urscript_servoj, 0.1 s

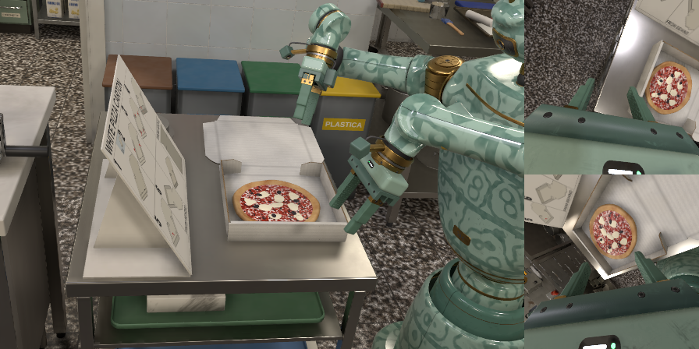R joints 91 55 -45 118 -127 114 67, 517 -208 1033, 36 37 -86, -59 -62 -52, 79. L joints 134 32 -107 104 -111 81 -137, 585 107 999, 42 -12 -90, -11 -99 8, 60. Torso joints 202. Base. Camera 1109 814 1578, -38 -77 -51, -92 39 10
servoj([1.5879, 0.9558, -0.7936, 2.0648, -2.2197, 1.9857, 1.1636]) # right
rq_move(71) # right
servoj([2.3372, 0.5650, -1.8724, 1.8134, -1.9315, 1.4057, -2.3835]) # left
rq_move(117) # left
set_torso([0.202])
set_base([0.000, 0.000, 0.0000])

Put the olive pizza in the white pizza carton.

servoj([1.5982, 0.9559, -0.7908, 2.0604, -2.2143, 1.9925, 1.1601]) # right
servoj([2.3379, 0.5645, -1.8725, 1.8133, -1.9316, 1.4066, -2.3836]) # left
set_base([0.000, 0.000, 0.0001])
